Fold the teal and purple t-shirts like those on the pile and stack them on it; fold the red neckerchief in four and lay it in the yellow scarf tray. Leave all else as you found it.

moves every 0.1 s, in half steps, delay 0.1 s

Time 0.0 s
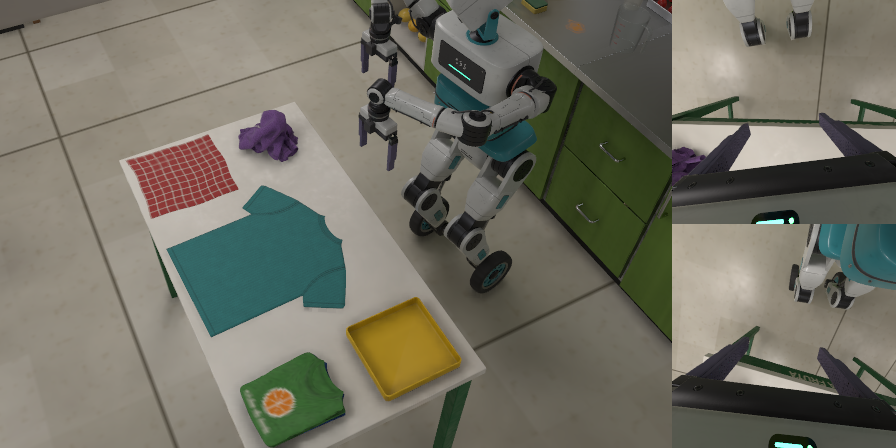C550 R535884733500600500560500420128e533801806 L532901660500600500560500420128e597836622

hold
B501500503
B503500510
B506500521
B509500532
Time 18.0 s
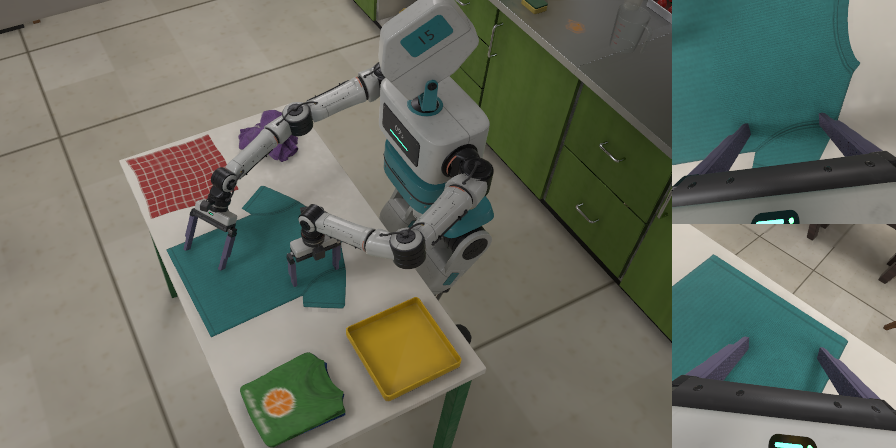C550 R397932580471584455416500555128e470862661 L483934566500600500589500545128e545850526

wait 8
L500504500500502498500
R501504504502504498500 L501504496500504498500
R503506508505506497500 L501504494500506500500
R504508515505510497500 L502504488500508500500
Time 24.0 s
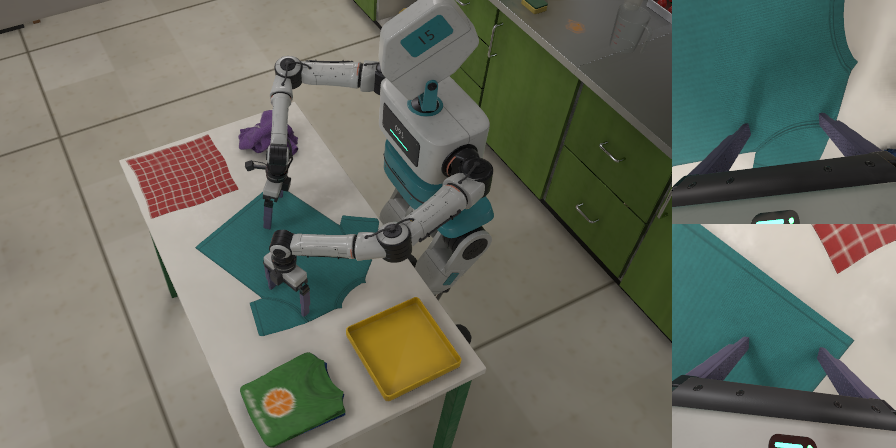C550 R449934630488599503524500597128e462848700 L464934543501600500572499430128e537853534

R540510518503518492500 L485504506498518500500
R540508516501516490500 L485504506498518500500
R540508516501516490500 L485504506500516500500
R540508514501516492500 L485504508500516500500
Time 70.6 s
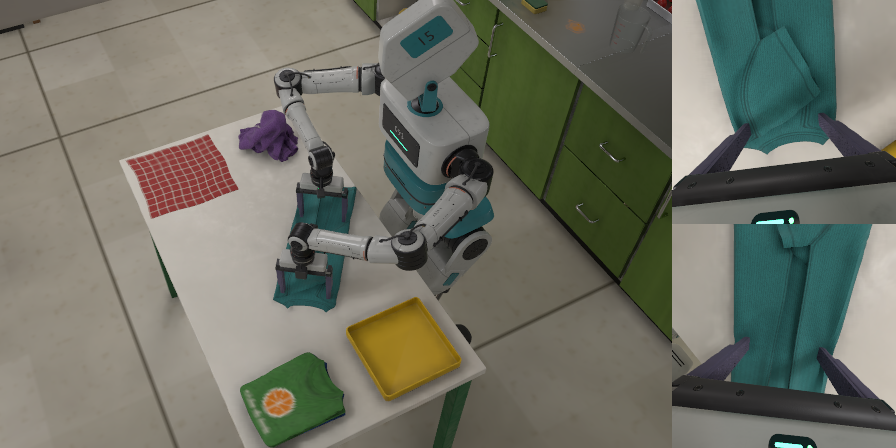C550 R489933623500600500402500518126e462854692 L476933549500600500598500483126e545850526

R526504500500522498500 L470504514500522500500
R527504498500522500500 L469504516500522500500
R525504497500520500500 L471504516500522500500
R525504497500520498500 L473504516500522500500
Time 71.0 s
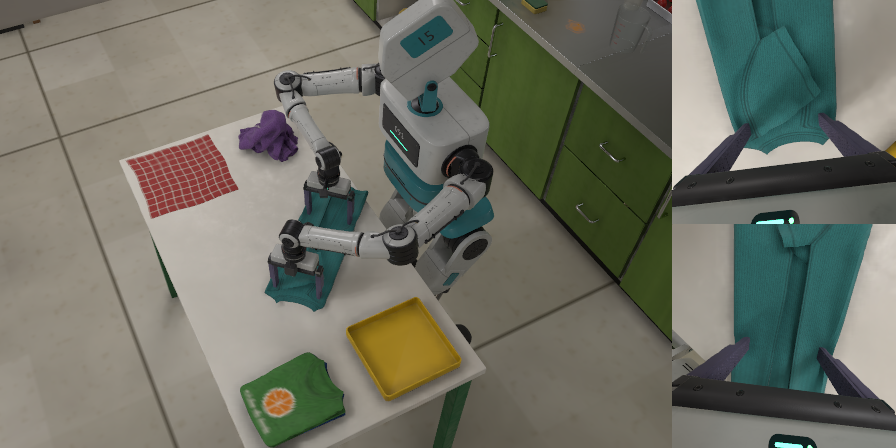C550 R495933623500600500406500533126e462855689 L470933552500600500594500467126e540851531

R525504497500522498500 L473504518500520502500
R525504495500522500500 L473504520500520502500
R525504495500522500500 L475504523500522500500
R525504495500522498500 L475504523500522500500
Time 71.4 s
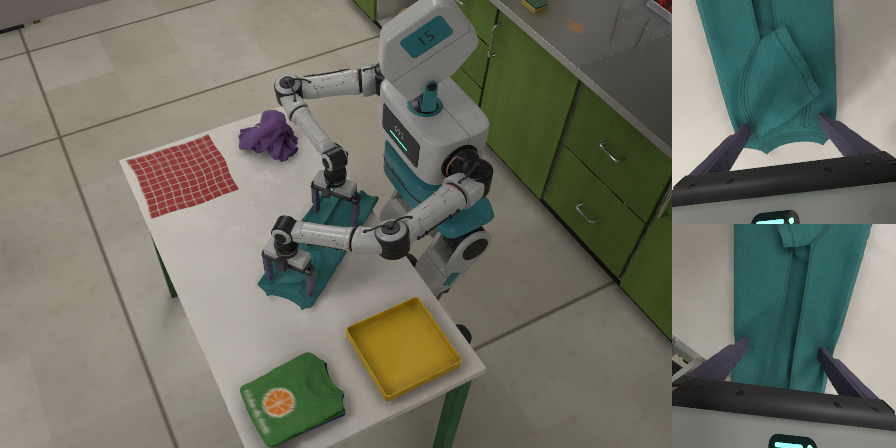C550 R500933622500600500412500547126e463856686 L464933556500600500588500453126e535852536

R523504493500520498500 L474504525500522500500
R523504491502520500500 L476504525500522500500
R523504491500522500500 L476504527500522500500
R521504491500522500500 L478504527500522500500
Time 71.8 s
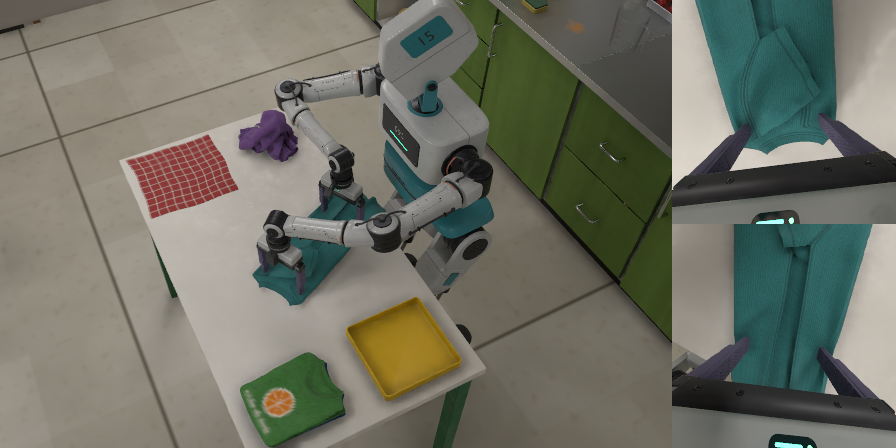C550 R504933620500600500420500560126e463857682 L459933560500600500579500439126e531853542

R519504491500522500500 L478504529500520500500
R520504489500522498500 L480504529500520502500
R520504489500520498500 L482504530500522502500
R520504489500520500500 L481504532500522500500
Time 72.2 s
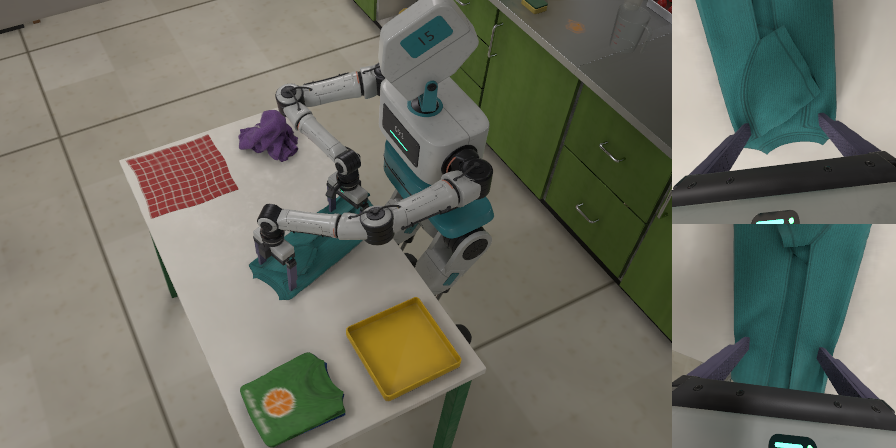C550 R509933618500600500431500573126e464859678 L454933566500600500569500428126e527854549

R520504489500522500500 L483504534500522500500
R518504488500522500500 L483504534500522500500
R516504488500520500500 L485504532500520500500
R514504488500518500500 L488504531500518500500
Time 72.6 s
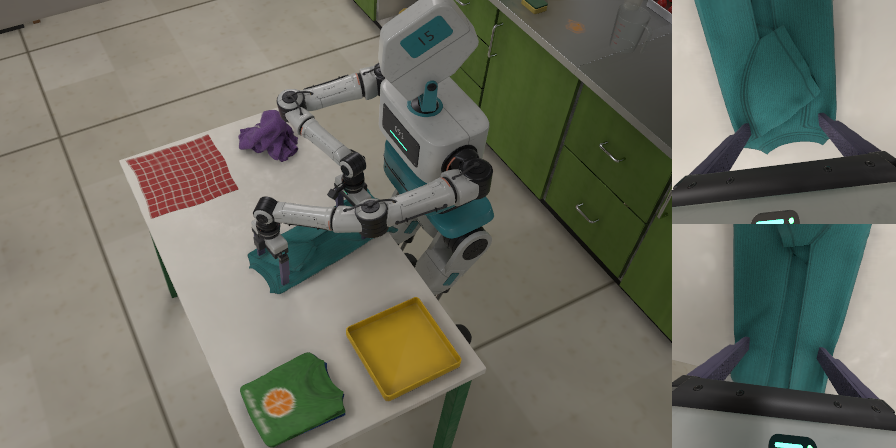C550 R513933616500600500443500583126e465860674 L451933573500600500556500417126e523855556

R512504490500516500500 L490504527500516500500
R509504491500514500500 L493504521502514500500
R507504493500510498500 L496504516502510500500
L497504510500504500500
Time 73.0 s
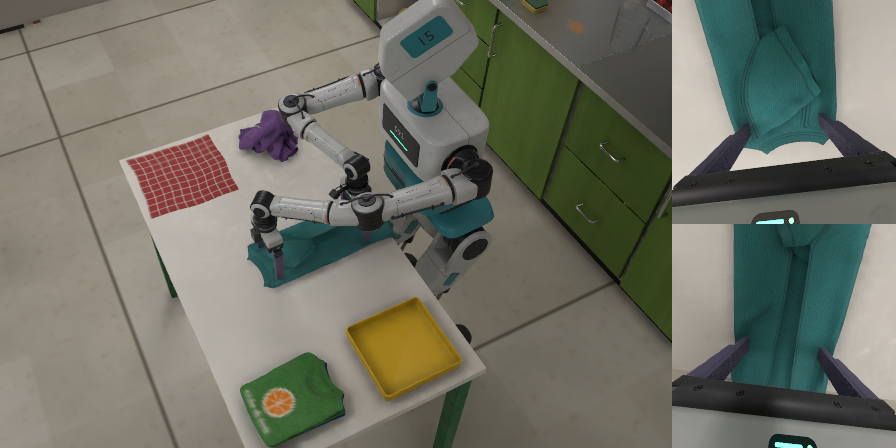C550 R515933614500600500454500589126e466861670 L449933578500600500546500411126e521855561

hold
hold
hold
hold
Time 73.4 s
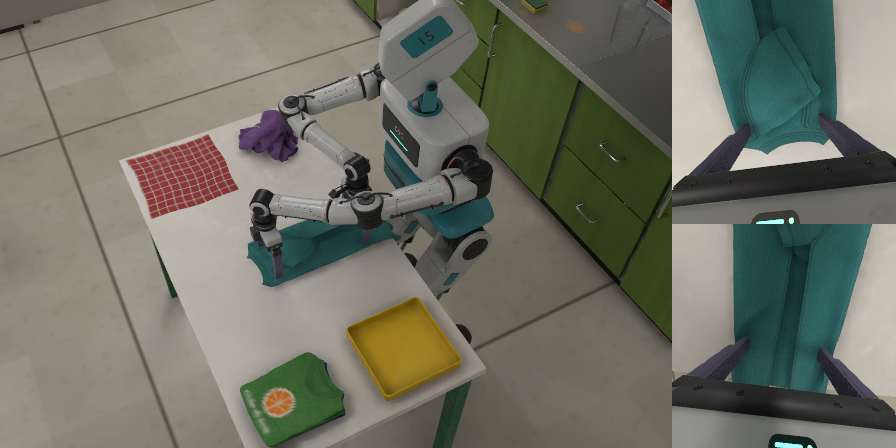C550 R515933613500600500455500589126e466861670 L448933579500600500545500411126e521855563

R502498500 L500498502
R502492500 L500492502
R500486500 L500486500
R500482500500500502500 L500480500
R500478500 L500478500
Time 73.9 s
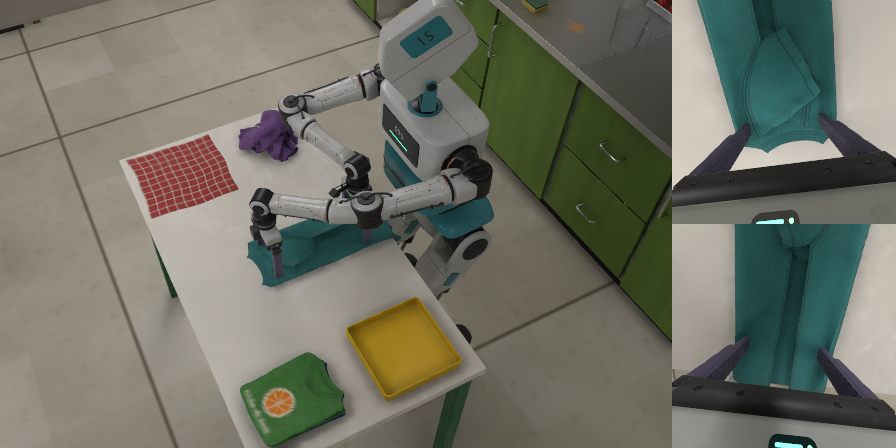C550 R516932613501600500455500589126e466860670 L448932579500600500545500410126e521855562

R498478500500498500495 L500478500500498500495
R492480503498486500500 L503482494502484498500
R483482506498472502488 L505486491505468497486
R468484512497466504500 L511488481505460497500
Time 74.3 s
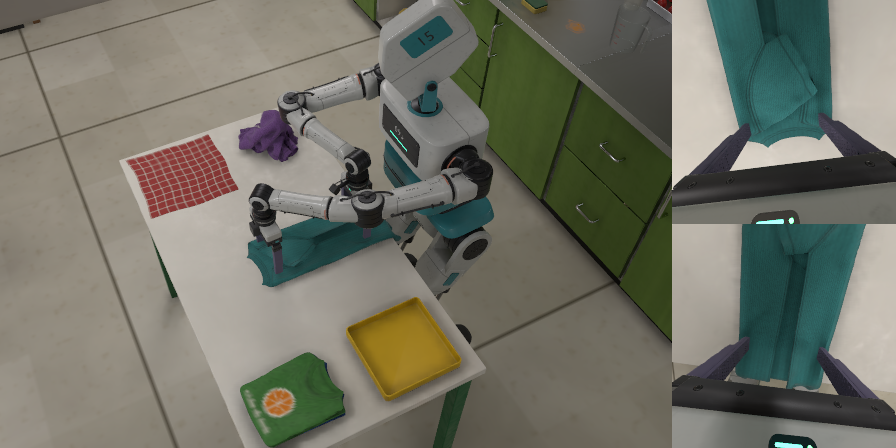C550 R515927613500600499451500587126e466858671 L449927579500600501549500413126e521852561

R455484518497464504493 L518488470505458497492
R440486524496462501500 L521490463505458497500
R430486526496462501492 L522490461505458497492
R421488527497462504500 L524492459505458497500
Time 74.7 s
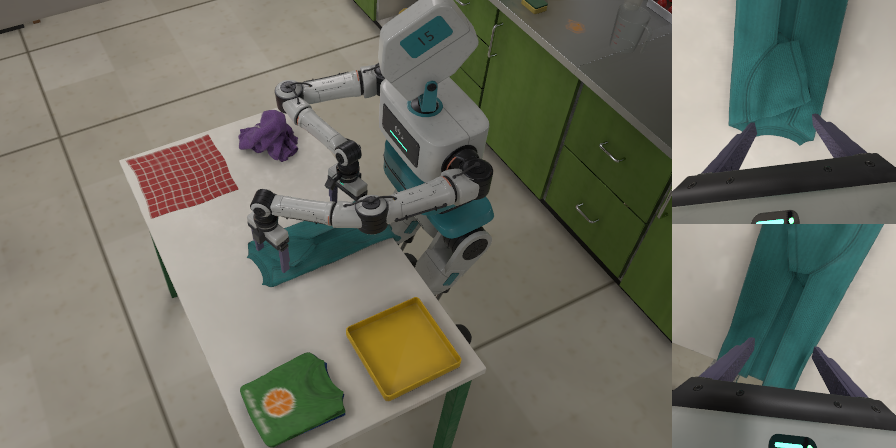C550 R505923617498600496429501571107e463854681 L452925573502600504574502433104e524851554

R417490527497462504493 L524492459505458497492
R414490522498464502500 L521494463503458496500
R415492518497464504493e502484559 L517496468503460496492
R417494513497462504500 L514498476505460497500
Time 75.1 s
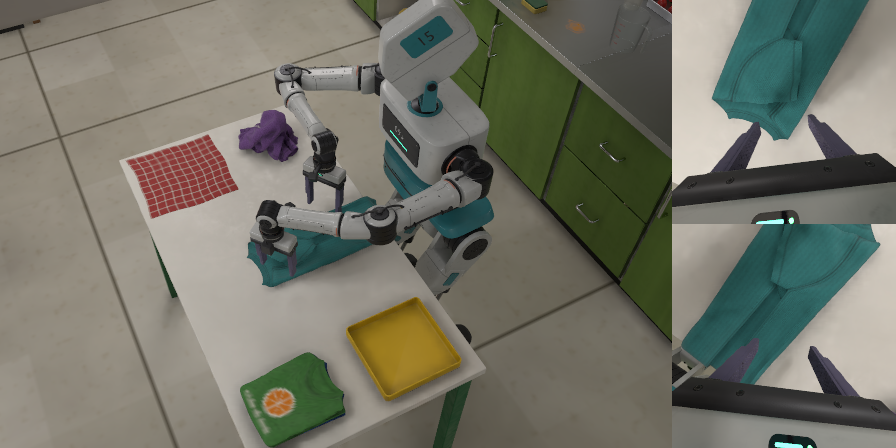C550 R487921623498600493412502548092e462852698 L457923564502600508592501460088e529850544

R425496504497462504493 L508498483505460497495
R434496493496464501500 L503498492505466497500
R441500486496466501495 L500502498506474497495
R446500478496470499500 L498504500506478497500
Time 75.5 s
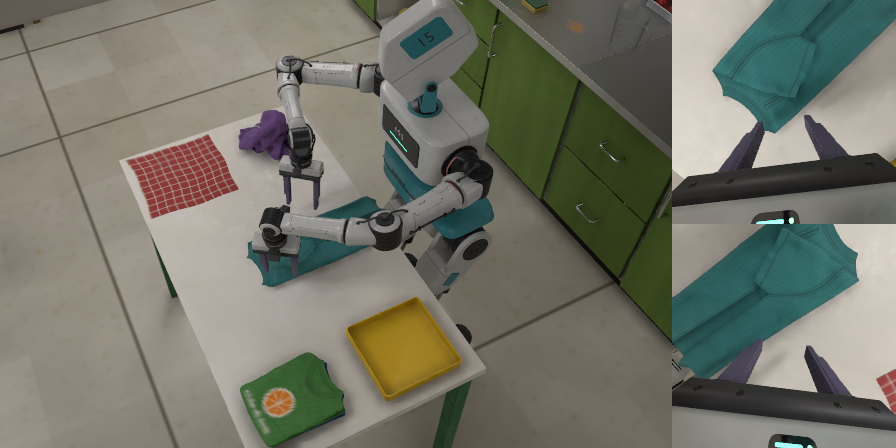C550 R471920624499600490402501521078e463851705 L459922560501599511599500488075e532850540

R451502473494474497494 L496502499504480499495
R454504471494476497500 L496502499504480499500
R454506471494476497495 L494504499506480497496
R454508467494476497500 L492504497506478497500
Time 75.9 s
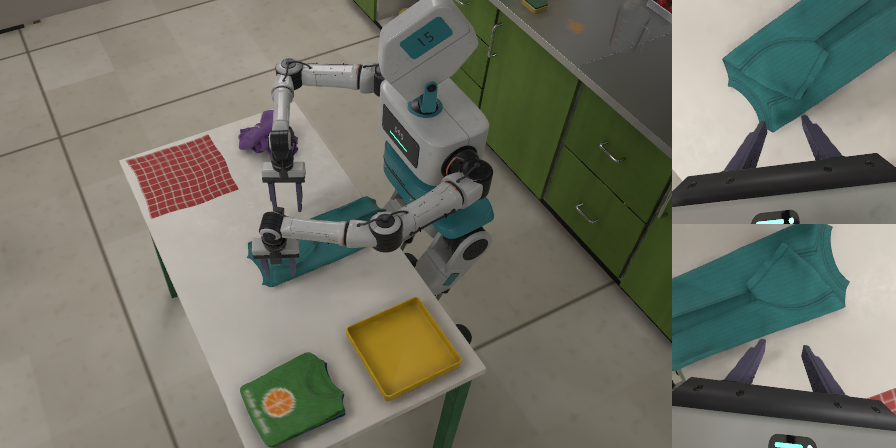C550 R459920619503599487400503500067e463852702 L458923560501599516600498505065e532851540

R454508465494478497495 L492506497504478499495
R455508463494478497500 L492508497504478499500
R455512461494476497495 L490508497506478497495
R457514460494476497500 L488508496506480497500
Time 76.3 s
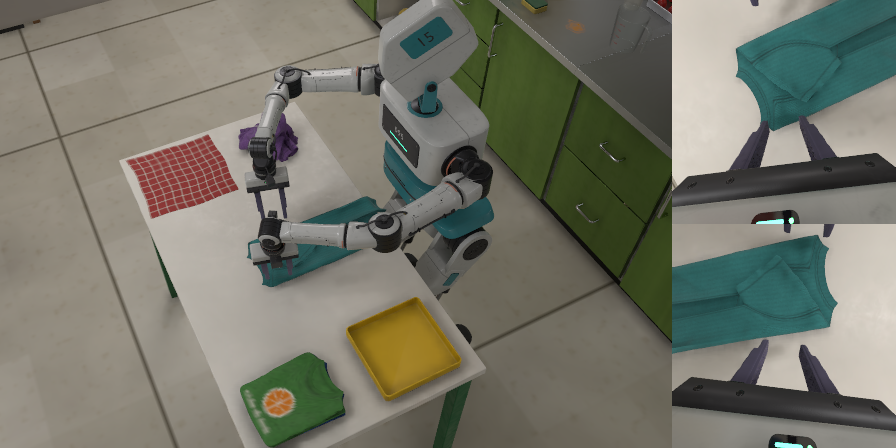C550 R449922611509598484402506482057e462854695 L456924560500598520598496521056e531852541

R459514458494478497496 L488508496504482499497
R465512459496482497500 L490508497504482499500
R471512462496484499497 L492508497504484499500
R476510466496486499500 L492508497502488500500
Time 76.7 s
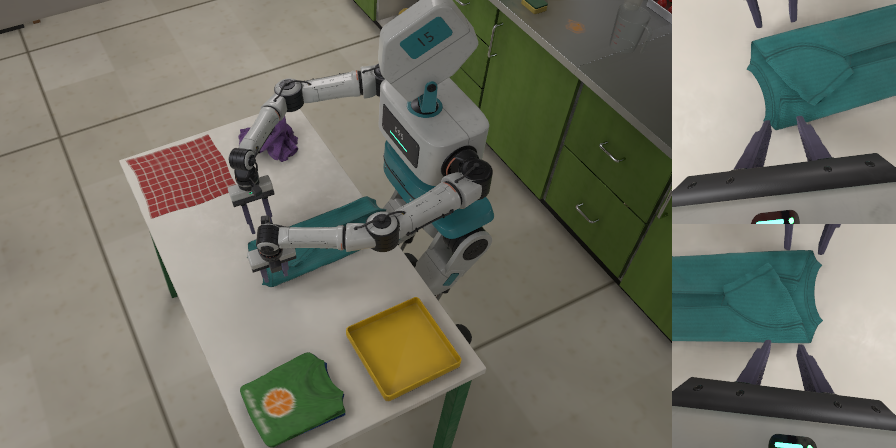C550 R440925602515597483406509466048e463857681 L454926559499597524593493535048e530854543

R480510471496488499500 L492506499502490500496
R485508476498492500500 L494506499502492498500
R490506482498494502500 L496504499502494498500
R495502491 L498502500500496500500
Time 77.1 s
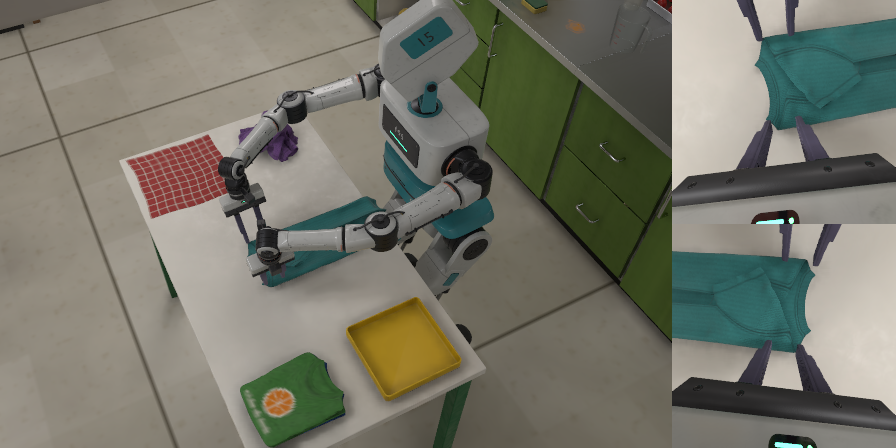C550 R436927596519597482410509457045e466858670 L453927558497597526590491543044e529855545

hold
R498500500500500500500
hold
hold
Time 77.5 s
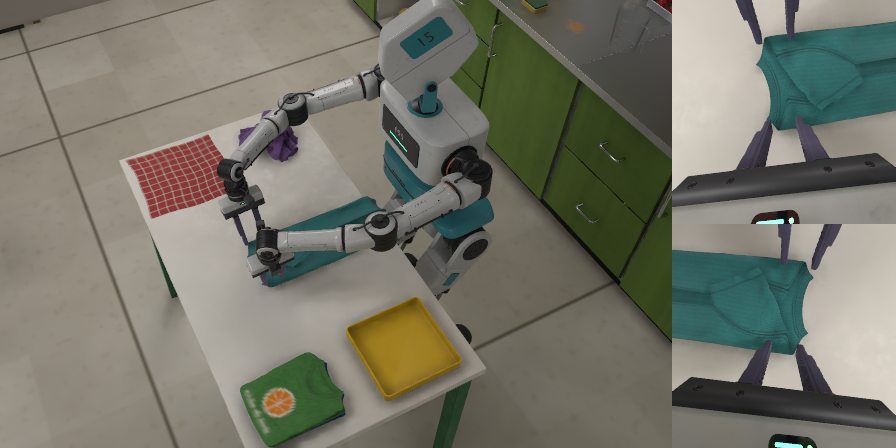C550 R435927595518597482411508456045e467858668 L452928558497597526589491544044e529856545

R498510502 L500510498
R496522501 L503520496
R494528501 L502526498
R494526501502500500500 L502524498
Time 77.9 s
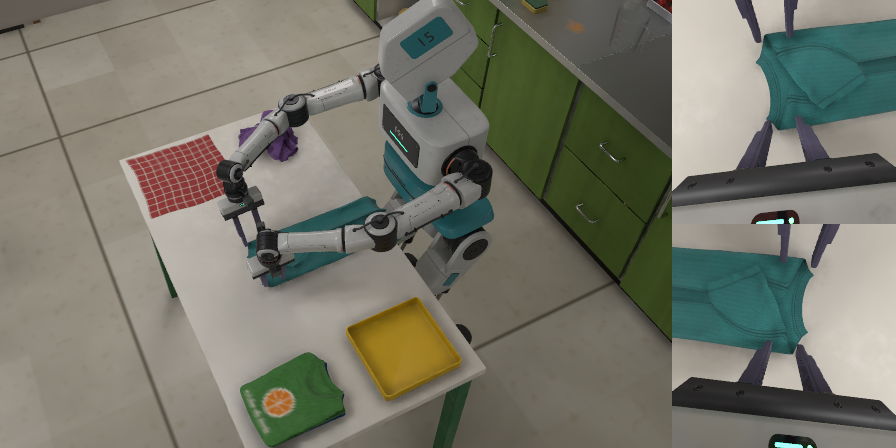C550 R435930595518597482411509456045e467859668 L452930558497597526589491544044e529857545

R496514501 L500514500
hold
L500500500
R500500500
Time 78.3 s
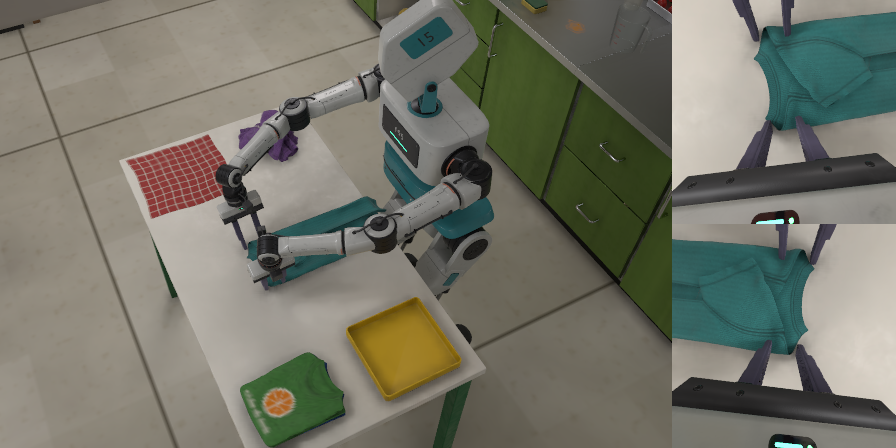C550 R434933595518597483411509456045e468861666 L453933558497597526589491544044e529858545

hold
R500504498498500500500 L500502500
R500506498 L500504500
R500506498 L500504500498500500500
R500508498 L500504500
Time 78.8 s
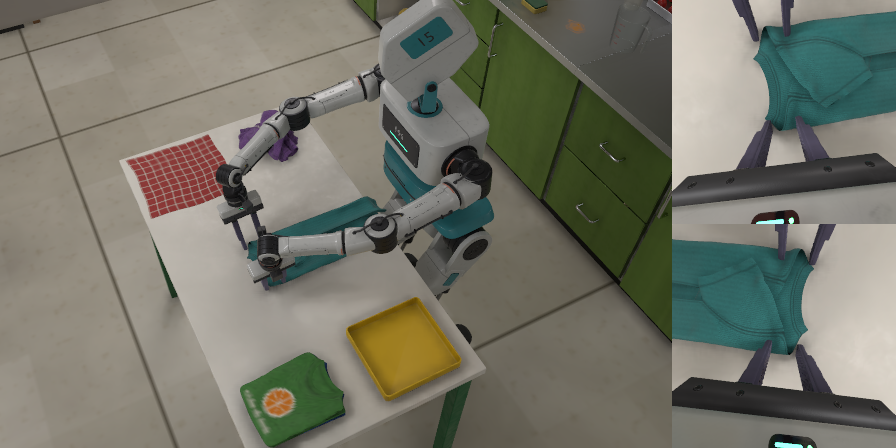C550 R434933595518597482411508456045e468861666 L453933558497597526589491544044e529859545

L500504500500500500500
L500506500
hold
R500510498500500500494 L500506502500500500495
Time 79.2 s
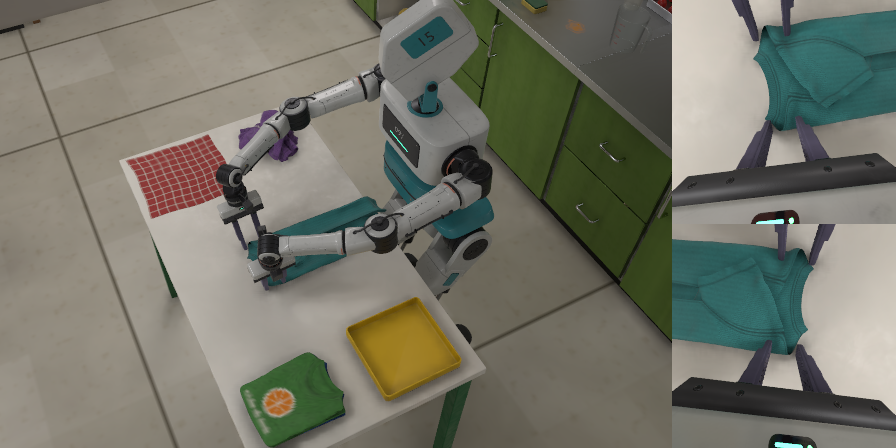C550 R434933595518597482411508456045e468861666 L453933558496597525589492544044e529859545

hold
R500508498
hold
L500508502
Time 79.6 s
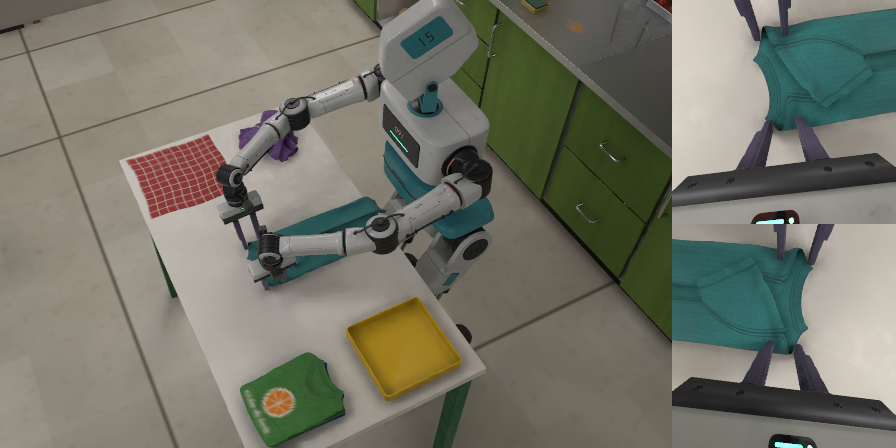C550 R434933595517597482411508456039e468861666 L453933558496597525589492545044e530858544

hold
R502508498500498498495 L498506500500500498496
hold
hold
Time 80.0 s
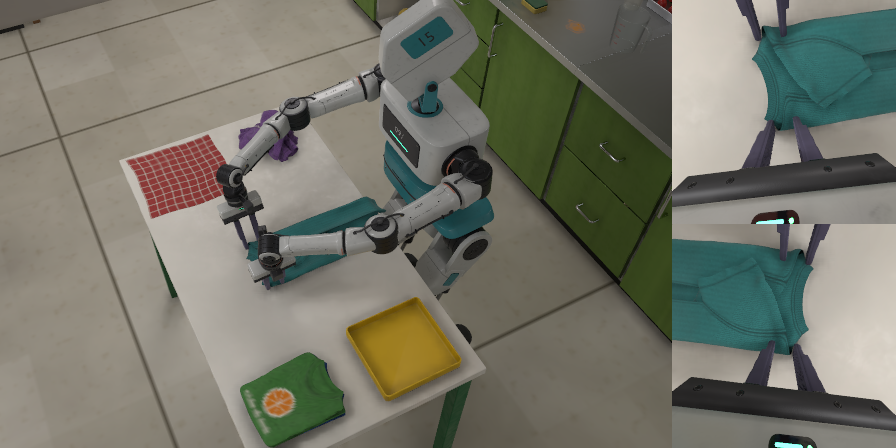C550 R434933595517597482411508456034e468861666 L453933558497597525589492545034e529859545

R502508498500500498500
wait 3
L500508502
hold
L498506500
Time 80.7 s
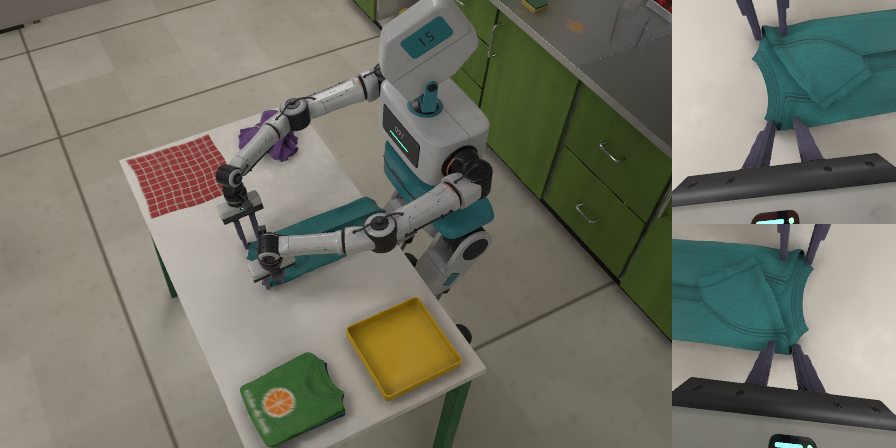C550 R434933595518597482411508456034e468861666 L453933558497597524589492545034e529859545

L498506500502500500497
L500506500502500500490
L500506502500500500490
R502506500 L498508502500500500497
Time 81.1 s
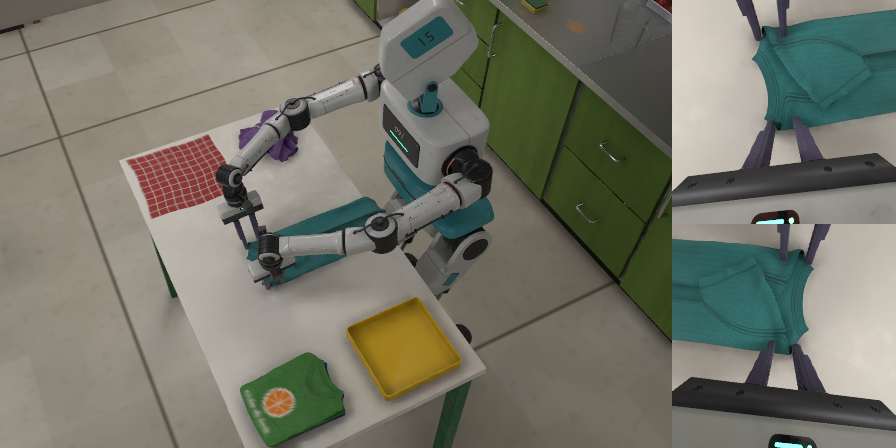C550 R434933595518597482411508456034e468861666 L453933558496597525589492545034e529859545

hold
R502508500 L500506500500502500510
hold
L500506500500500500500
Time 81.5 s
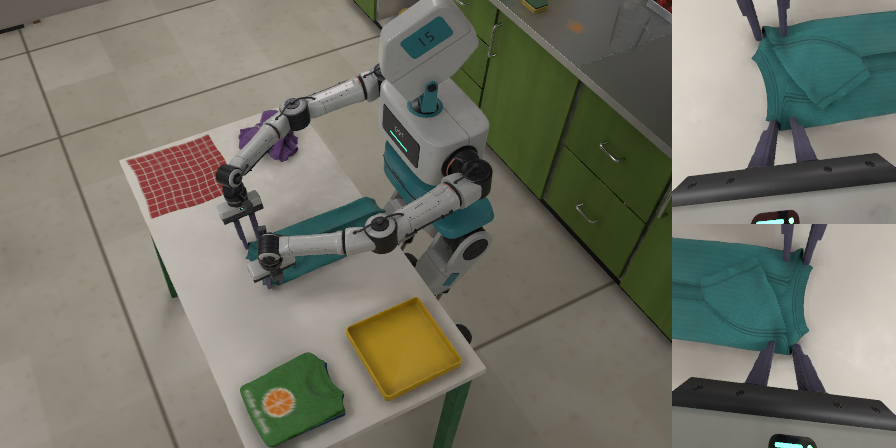C550 R434933595518597482411508456034e468861666 L453934558496597525589492545025e529859545

R502508498500500498495 L498506500500500500495
hold
hold
hold
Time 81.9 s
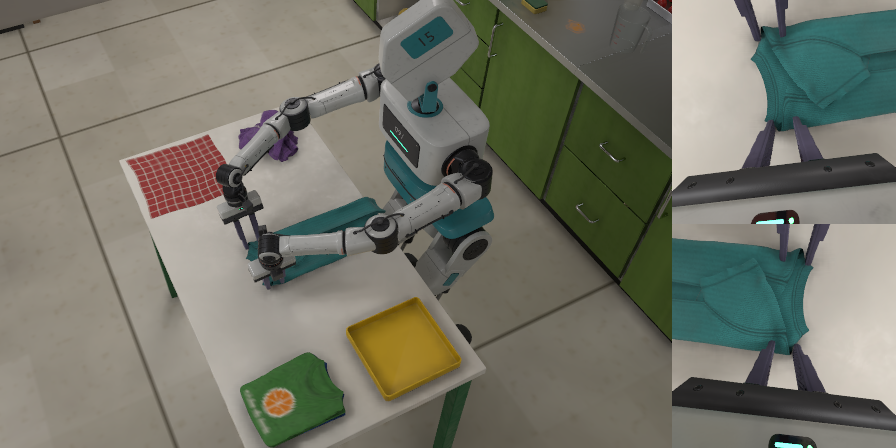C550 R434933595518597482411508456034e468861666 L453933558496597525589492544034e530859544

hold
R502508500
R502508500500500498495 L498506500500500500495
hold
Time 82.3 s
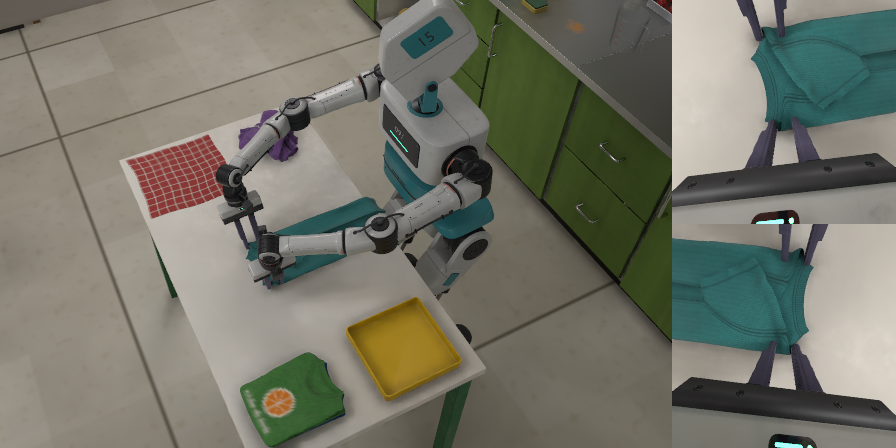C550 R434933595518597482411508456024e468861666 L453934558496597525589492544024e529859545

R502508500500500500495 L498506500500500500495
hold
R500508500
hold
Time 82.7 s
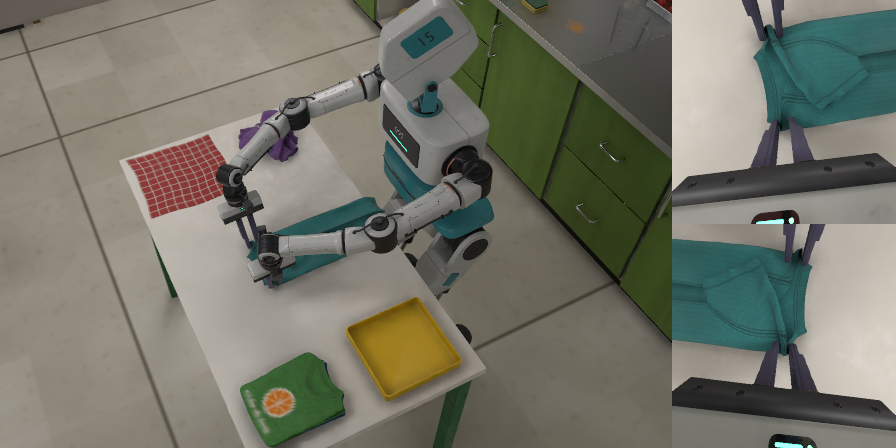C550 R434933595518597481411508456019e468861667 L453934558497597525589492544019e529859545

hold
hold
hold
hold
R500510500
hold
hold
R500508500
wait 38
R500510500502500500495 L498506498500500500495
hold
R500508500
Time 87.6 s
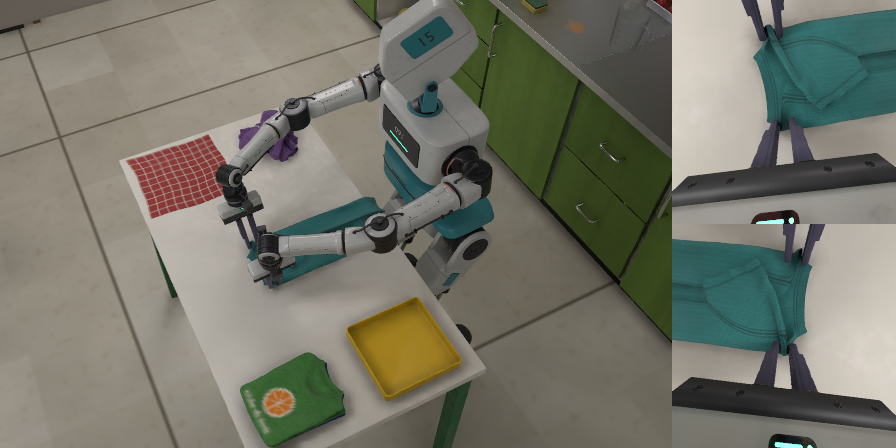C550 R434933595518597482411508456019e468861666 L453934558497597525589492544019e529859545

L498508498500500500497
hold
R500508500500500500497
L498506498
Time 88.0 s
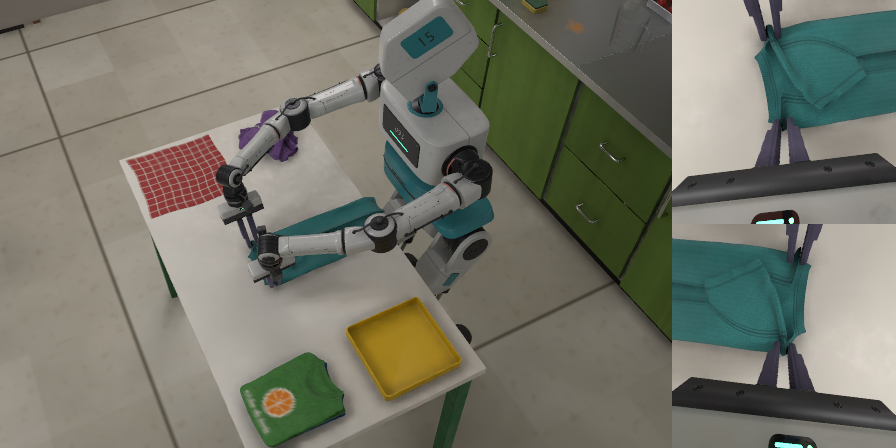C550 R434933595518597482411508456015e468861666 L453934558497597525589491544012e529859546

hold
R498508500500500500494 L498506498500498500494
R500508500500500500494 L498506498500498500494
R500510500
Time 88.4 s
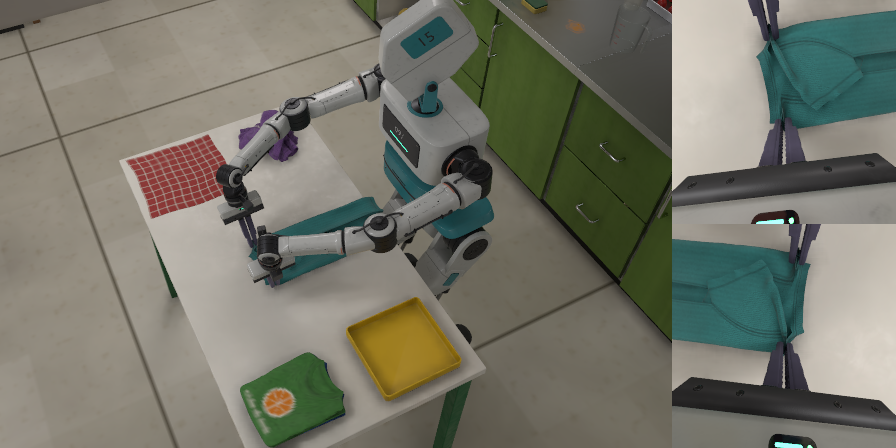C550 R434933595518597482411508455005e468861666 L453933558497597526589491544006e529859545

hold
L500508500
L500508500498500500490
hold
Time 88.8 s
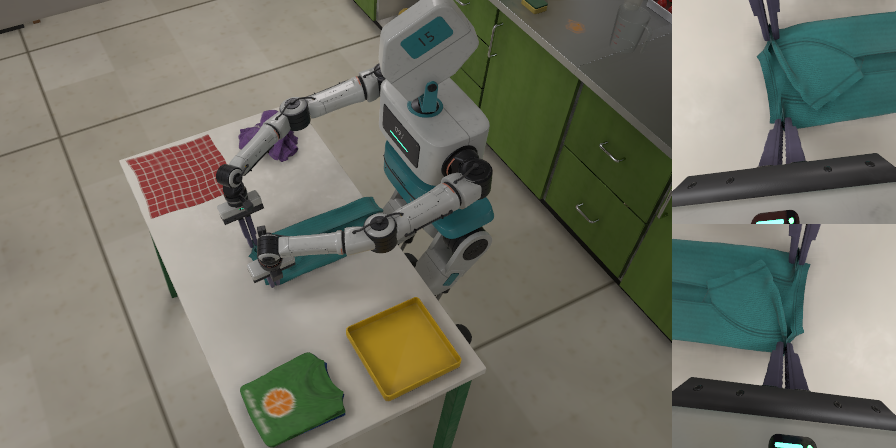C550 R434933595518597482411508455005e468861666 L453934558497597526589491545006e529859545

L498506498
L498506498500500500500
hold
L498508498
